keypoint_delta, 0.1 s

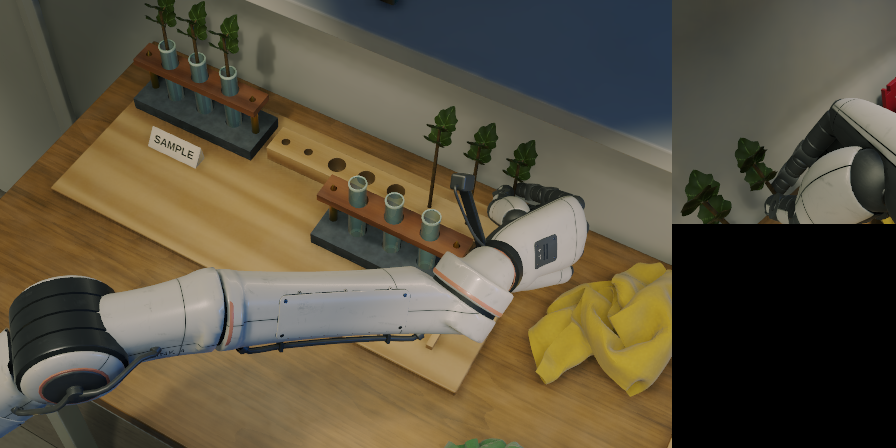R 236 1041 797, -11 57 81, 99 0 14, 0, tips 21 54 177, 23 76 179, 9 61 101, -14 57 90, -30 56 81. Camera 1194, 0 81 58, 100 0 0

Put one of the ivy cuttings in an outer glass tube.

R500500500t501506498i501492498m500500495r500501496l501501497
